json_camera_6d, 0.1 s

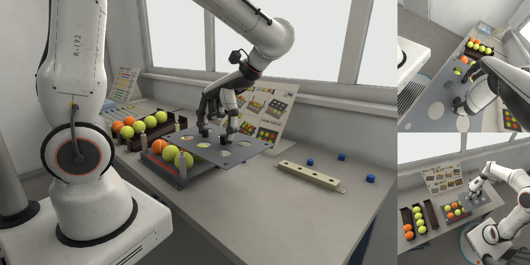R 47 -1 683, -10 97 22, -65 -23 72, 63, tips 21 9 177, 22 124 178, 9 64 89, -15 61 79, -31 59 72. Base. Camera 436, -4 -93 -37
{"arm": {"position": [0.047, -0.001, 0.683], "rotation": [-0.748, 0.067, -0.660, -0.655, -0.232, 0.719], "gripper": 0.063, "thumb": [0.021, 0.009, 0.177], "index": [0.022, 0.124, 0.178], "middle": [0.009, 0.064, 0.089], "ring": [-0.015, 0.061, 0.079], "little": [-0.031, 0.059, 0.072]}, "base": [0.000, 0.000, 0.000]}

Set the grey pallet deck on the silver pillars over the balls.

{"arm": {"position": [0.014, -0.017, 0.721], "rotation": [-0.749, 0.071, -0.658, -0.653, -0.246, 0.716], "gripper": 0.048, "thumb": [0.022, 0.029, 0.176], "index": [0.023, 0.104, 0.177], "middle": [0.010, 0.064, 0.089], "ring": [-0.015, 0.062, 0.079], "little": [-0.030, 0.059, 0.072]}, "base": [0.000, 0.000, 0.000]}
